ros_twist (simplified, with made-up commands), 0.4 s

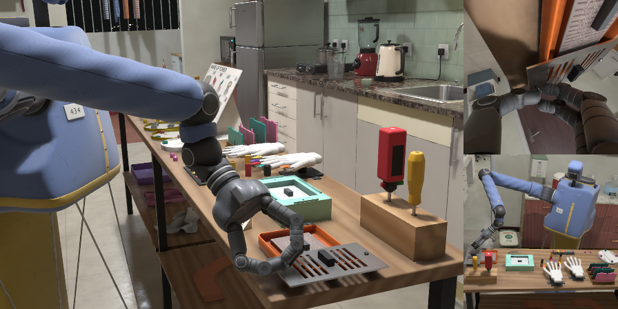R 810 -469 892, 68 -37 -63, 72 50 48, 0, tips 0 -12 158, 15 9 160, -15 6 159. Base. Camera 950 -1260 1300, -27 93 -25, 96 27 -4

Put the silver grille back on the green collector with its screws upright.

twist: {linear: {x: -0.006, y: 0.001, z: 0.001}, angular: {x: -0.19, y: -0.34, z: 0.00}}
gripper: {position: 0.000}
thumb: {thumb_x: 0.000, thumb_y: 0.000, thumb_z: 0.000}
index: {index_x: 0.000, index_y: 0.000, index_z: 0.000}
middle: {middle_x: 0.000, middle_y: 0.000, middle_z: 0.000}
cmd_vel: {linear: {x: 0.000, y: 0.000}, angular: {z: 0.000}}
